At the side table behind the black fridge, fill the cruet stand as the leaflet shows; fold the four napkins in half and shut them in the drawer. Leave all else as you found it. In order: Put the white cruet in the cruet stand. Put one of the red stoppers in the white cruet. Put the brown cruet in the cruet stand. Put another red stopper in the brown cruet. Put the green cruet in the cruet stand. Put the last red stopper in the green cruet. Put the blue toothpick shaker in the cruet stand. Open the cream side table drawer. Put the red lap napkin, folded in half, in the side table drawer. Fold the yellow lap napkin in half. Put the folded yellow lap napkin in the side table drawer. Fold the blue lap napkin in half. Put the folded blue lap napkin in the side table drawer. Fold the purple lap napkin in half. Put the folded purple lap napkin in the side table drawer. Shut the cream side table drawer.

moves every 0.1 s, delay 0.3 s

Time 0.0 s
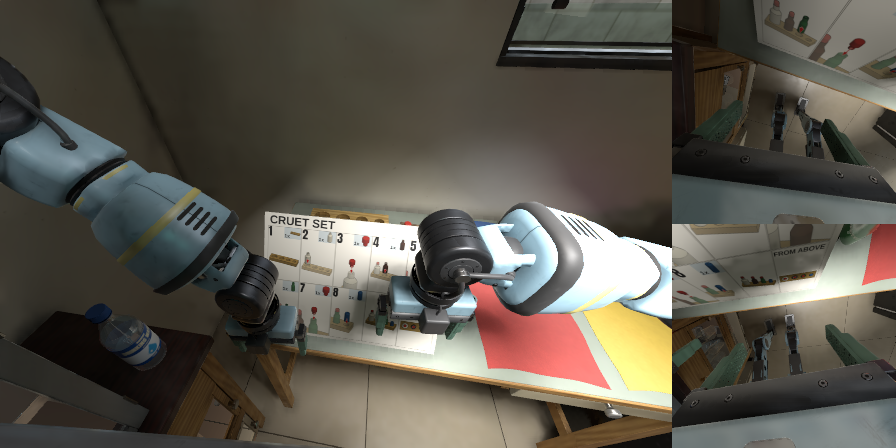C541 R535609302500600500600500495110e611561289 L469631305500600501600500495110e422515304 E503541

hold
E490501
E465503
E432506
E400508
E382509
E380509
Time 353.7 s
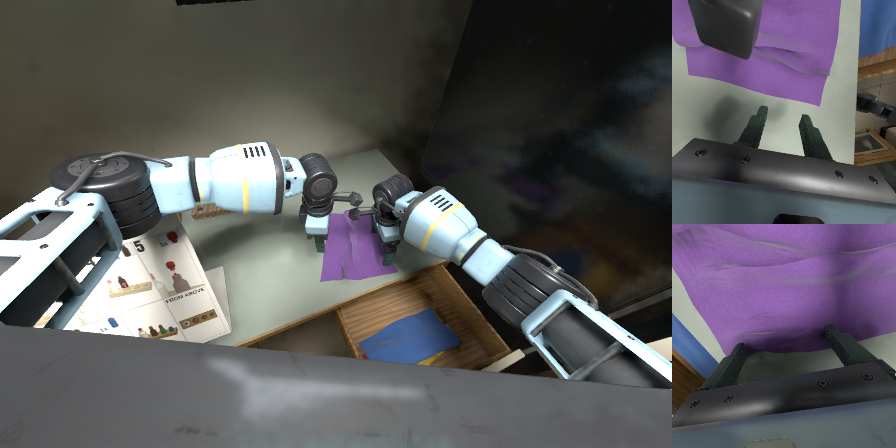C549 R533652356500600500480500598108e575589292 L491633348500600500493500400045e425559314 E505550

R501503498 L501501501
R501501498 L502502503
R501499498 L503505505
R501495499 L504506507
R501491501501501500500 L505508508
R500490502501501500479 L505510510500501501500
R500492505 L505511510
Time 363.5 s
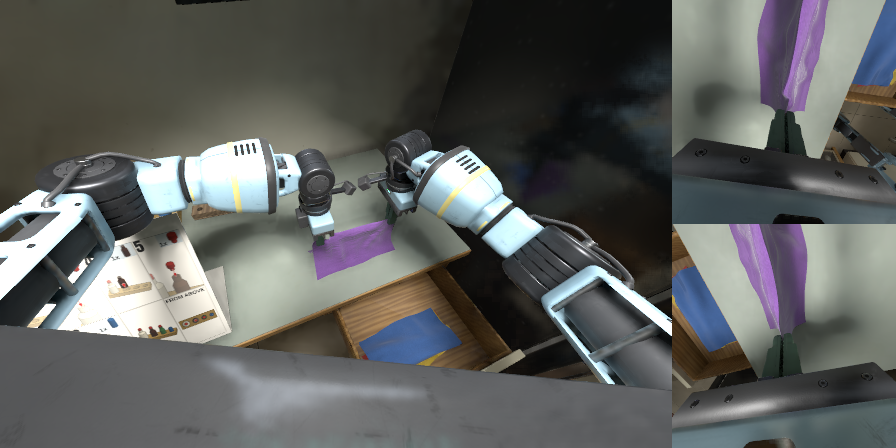C549 R537626361500600499465501594002e580577297 L490627344500600500534500406002e421558313 E505550

R501492500 L500491496
R501495500500499500500 L500494497499498500500
R500498500
hold
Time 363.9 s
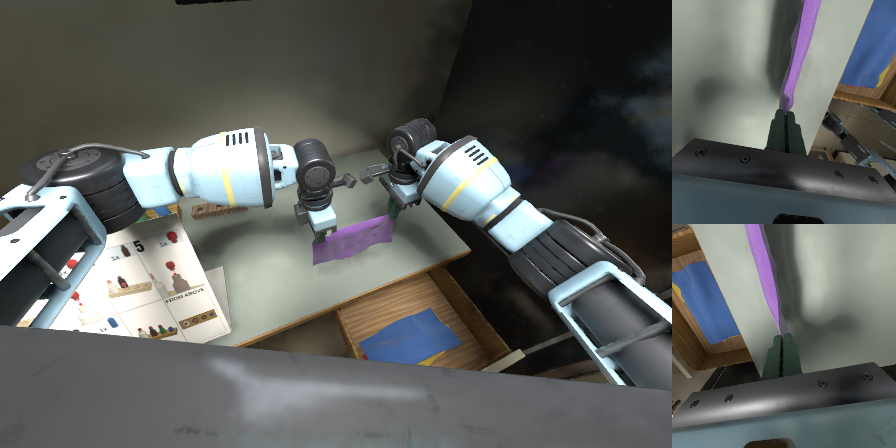C549 R538621360500600500461500592002e582575297 L491621342500600500538500407002e420555313 E505550

hold
hold
hold
hold
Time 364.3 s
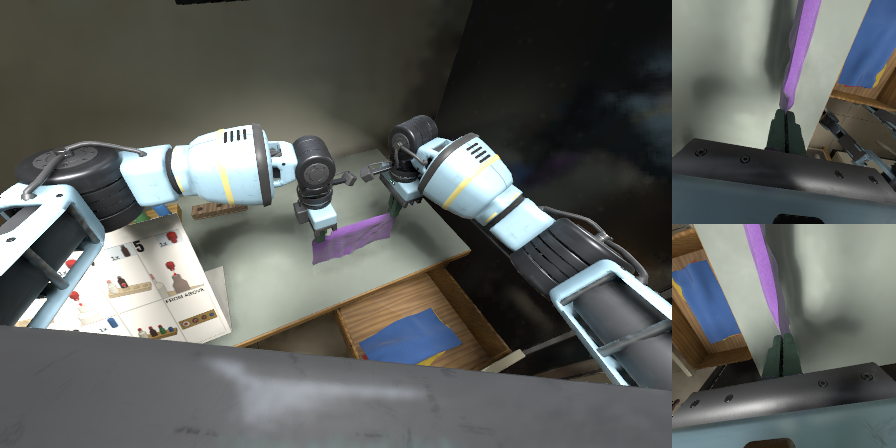C549 R538620360500600500461500592002e582574297 L491620341500600499539499408002e420555313 E505550

hold
L501500499
hold
hold
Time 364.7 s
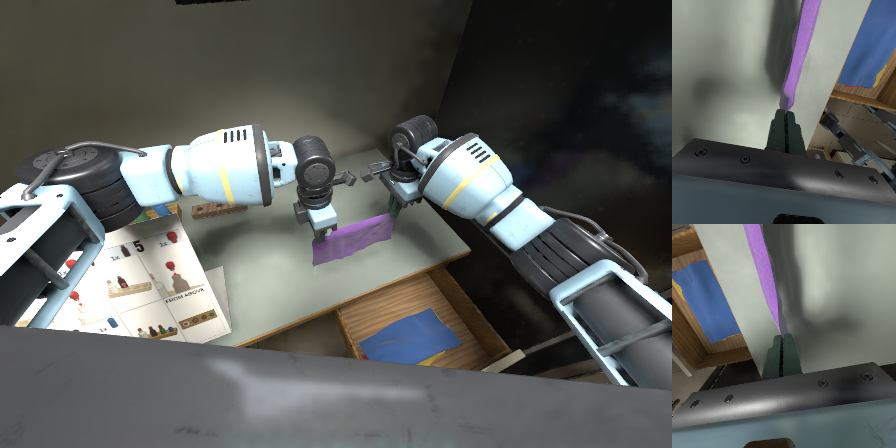C549 R538620360500600500461500592002e582574297 L491620341500600499539499408002e420555313 E505550

hold
hold
hold
hold
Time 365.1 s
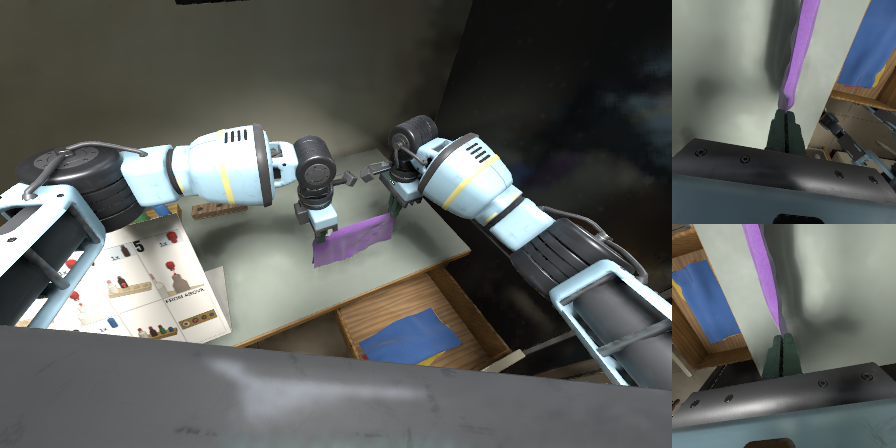C549 R538620360500600500461500592002e582575297 L491620341500600499539499408002e420555313 E505550

hold
hold
R502501498 L501502499
R504503497 L503505497
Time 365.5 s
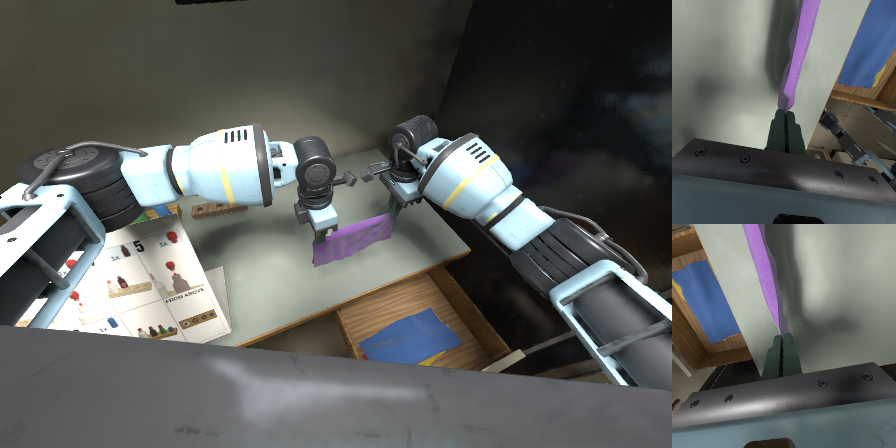C549 R538620360500600500461500592002e582575297 L491620341500600499539499408002e420555313 E505550

R508507495 L507508494501500500500
R510510492 L509510492
R513512490 L512512490
R515512488500499500500 L514513487
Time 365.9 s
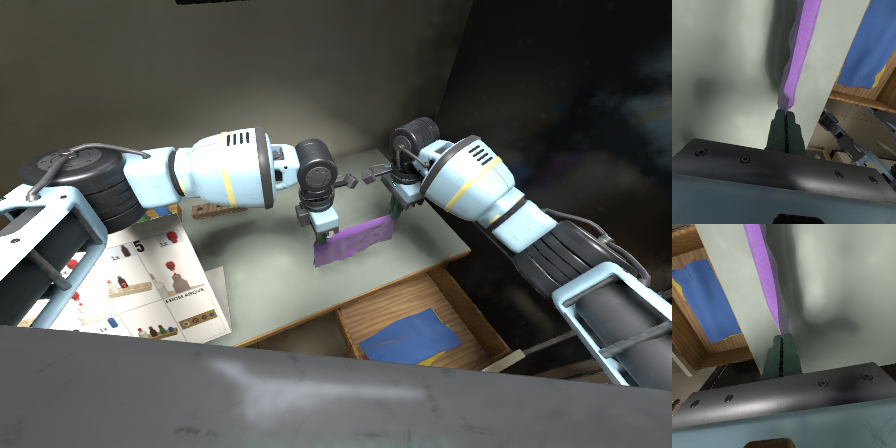C549 R540621359500600500461500592002e584576296 L493622340500600500539500408002e421556313 E505550

R516511486 L515511485
R517509485 L515508484e512502502
R517506484 L515505483
R517504483 L516503483
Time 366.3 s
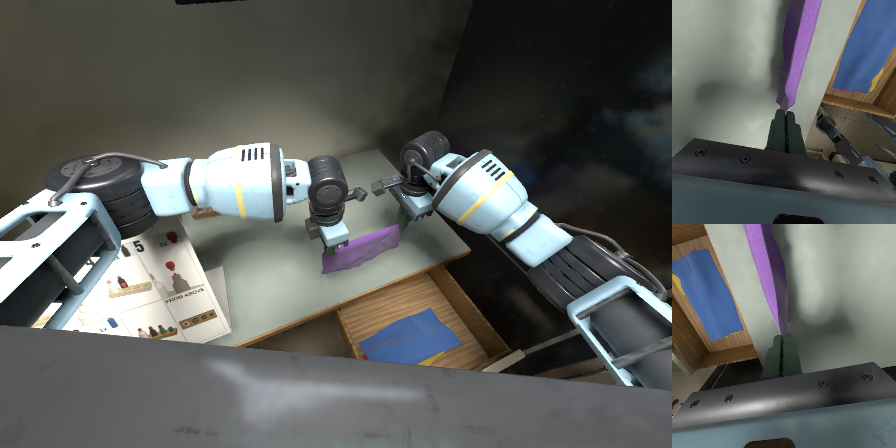C549 R546627354500600500460500592002e591580292 L498627334500600500539500408002e425559313 E505550

R516502482 L516503482
R516502482 L515503482
R517503482 L515503482
R516504482 L515503482
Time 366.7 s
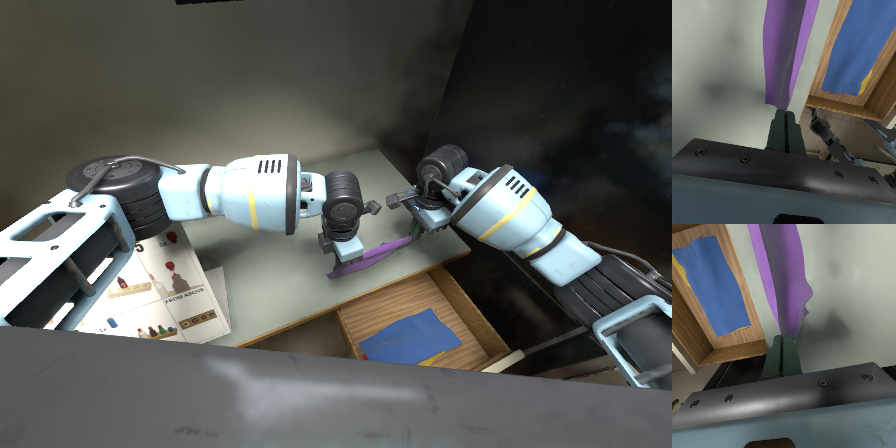C549 R553628346500600500460500592002e601583286 L505629327500600500539500408002e430560314 E505550

R516505482 L515505482500499501500
R516505483 L515506482
R515506483 L514507482
R514508483 L513508483
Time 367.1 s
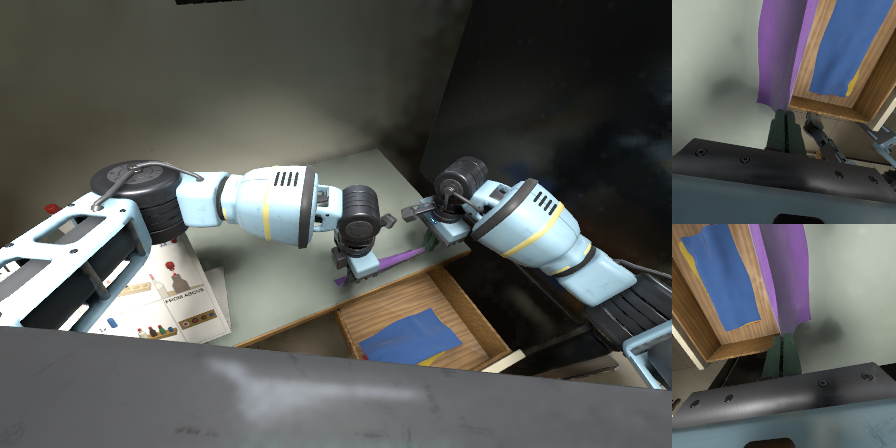C549 R560630338500600500460500592002e609585279 L512630319500600501539501408002e437562314 E505550

R512513486 L511513486
R510518490 L509518490
R506522494 L505522495
R503523497 L502523498e504509497
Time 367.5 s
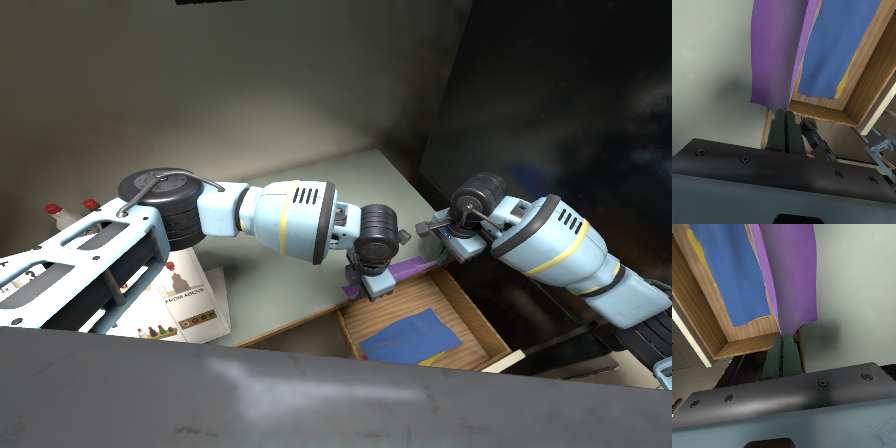C549 R566634331500600500460500592002e616586272 L518634312500600501540501408002e443566313 E505550

R501524499 L500524499
R501524500 L500524499
R501524500 L500524499
R502524499 L501524499
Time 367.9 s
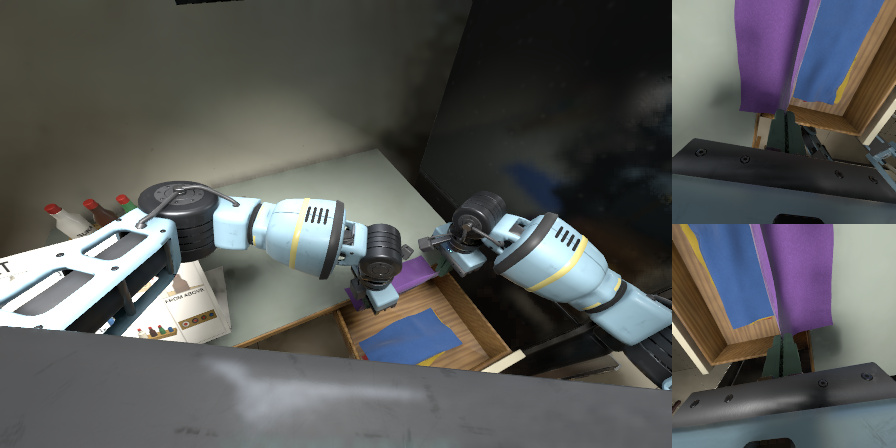C549 R568644329500600500460500592002e616589269 L520644310500600501540501408002e445570311 E505550

R502524495 L501523496
R503522493 L503522493
R506518488 L505518488
R508514484 L507514484
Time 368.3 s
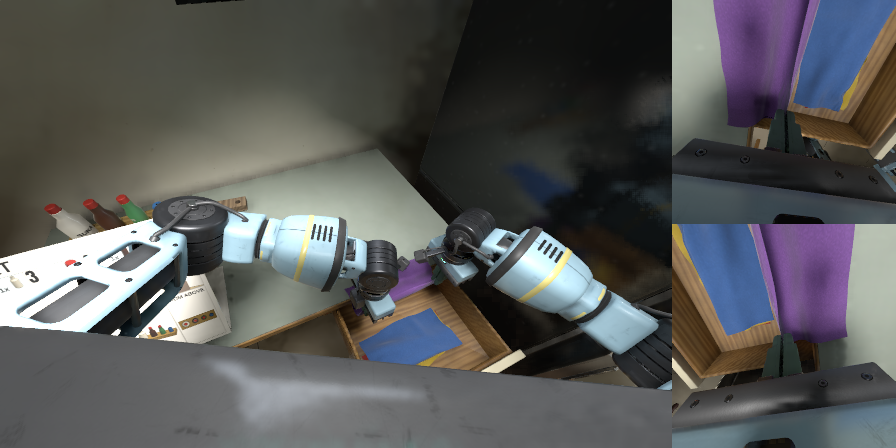C549 R568654328500600500460500592002e615593267 L520655309500600501540501408002e447576309 E505550

R507510484 L507510484
R506507486 L505507485
R505504489 L503504489e505501498
R503503493 L502503493
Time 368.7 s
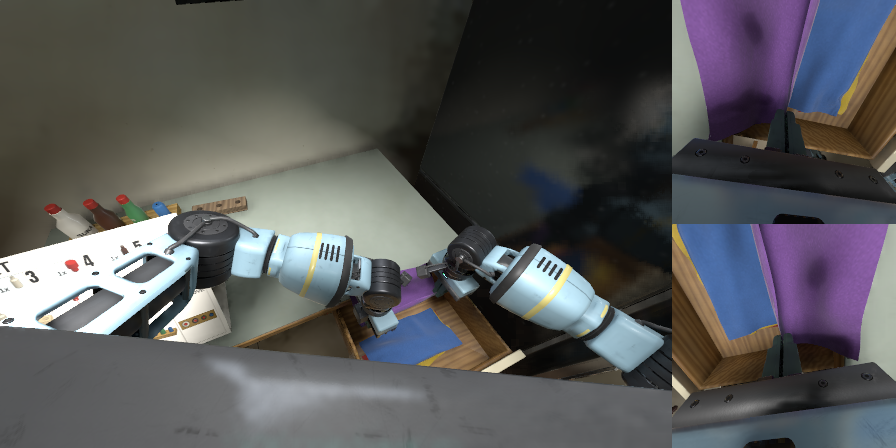C549 R571661322500600500460500592002e617594262 L523661303500600501539501408002e450581306 E505550

R502501497
L500501498499500500500
L500500500
hold
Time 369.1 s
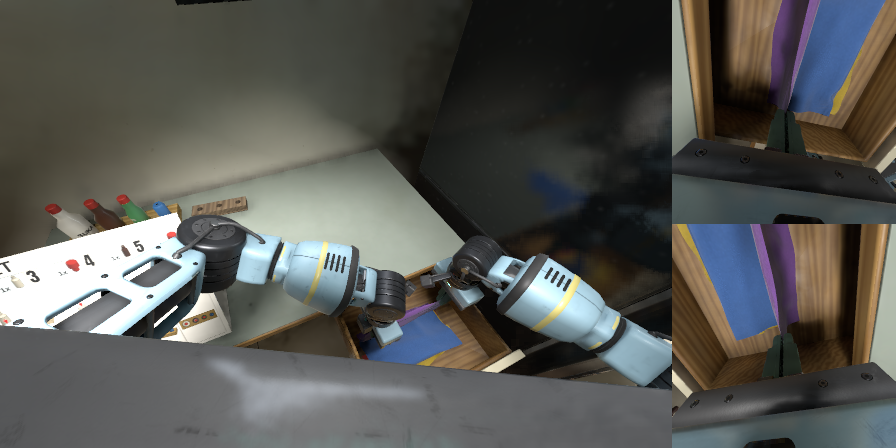C549 R572663319500600500460500592002e619594259 L524663300500600501539501408002e452582306 E505550

hold
hold
R501501498 L500501498
R502503496 L501502495
R503505493 L503504492
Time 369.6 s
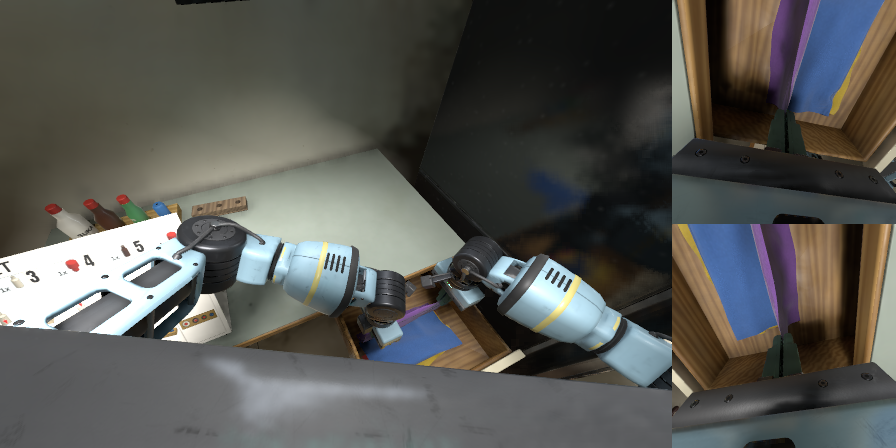C549 R573662319500600500460500592002e619594259 L524663300500600500539500408002e452582306 E505550

R505506490 L505506490
R506508487 L506507487
R507509485 L506508485
R507510485 L507510484
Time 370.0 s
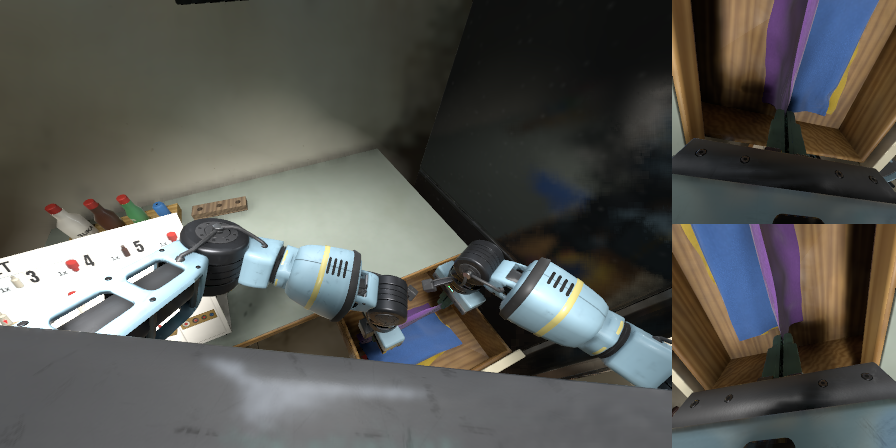C549 R574664316500600500460500592002e621594257 L526665297500600500539500408002e454584304 E505550

R507511485 L507510485
R506512486 L506511485
R506513486 L506512486
R506513486 L506513486
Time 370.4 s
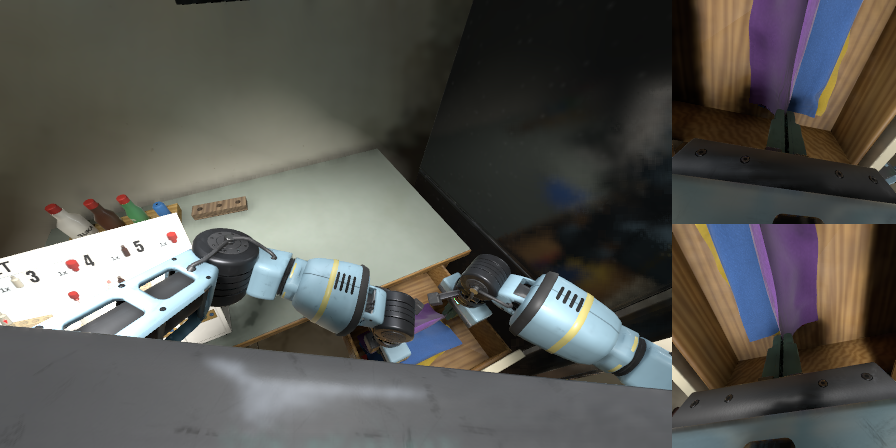C549 R577669310500600500460500592002e624594251 L529669291500600500539500408002e457587302 E505550

R506513488 L505513487
R505512489 L504512489
R504510491 L504510491e507504495
R503507494 L503507493
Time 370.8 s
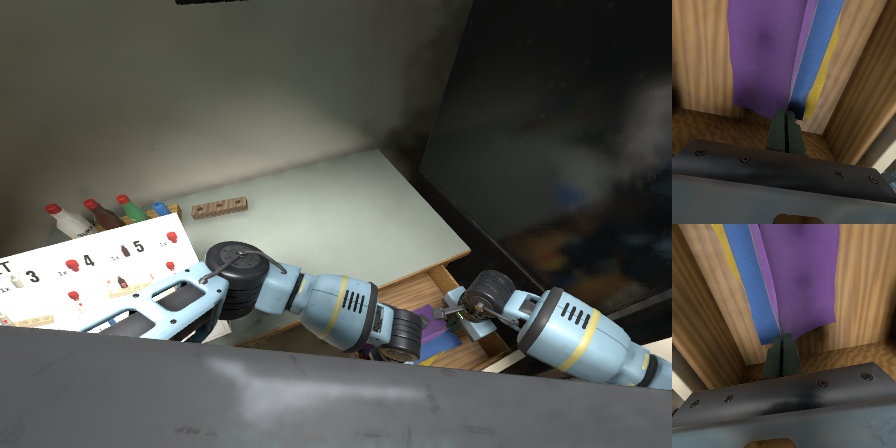C549 R579674304500600500460500592002e625595247 L531674285500600500539500408002e461591298 E505550

R502505496 L502504496
L501502498
hold
hold
